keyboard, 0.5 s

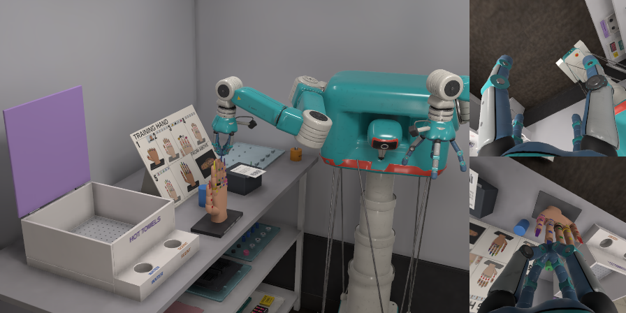R -42 672 1789, -12 99 5, -73 -5 -69, 0, tips 0 -6 123, 7 0 123, 0 7 123, -4 0 121. L 522 573 1432, 0 100 0, -96 0 29, 126, tips 0 73 123, 73 0 123, 0 -73 123, -73 0 123. Base. Camera 921, 0 36 93, 100 0 0

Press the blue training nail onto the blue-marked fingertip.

R> f5 k1 l1
